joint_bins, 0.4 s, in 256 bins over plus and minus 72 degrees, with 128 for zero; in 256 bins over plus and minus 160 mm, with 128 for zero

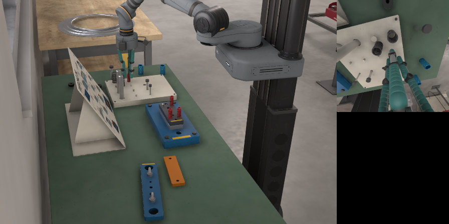R joints -14 66 64 71 -13 52 -101, 494 -326 64, 0 1 -100, 57 -82 -1, 25. Torso joints 853. Base. Camera 685 1518 879, -18 -86 -48, -98 20 1

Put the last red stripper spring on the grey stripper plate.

129 127 130 127 128 127 128 23 128 128 128 128
